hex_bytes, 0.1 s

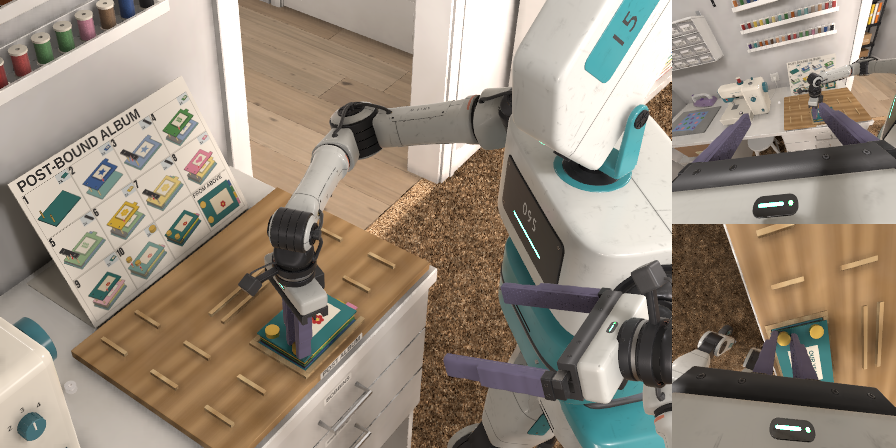R -73 1212 1062, 0 100 0, -50 0 87, 23. L 162 798 720, -78 37 50, 56 6 83, 128. Base. Camera 1279, -1 66 75, 100 1 0

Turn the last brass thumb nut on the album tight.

8008008008017FEA50EA1800800800800800800000800800800
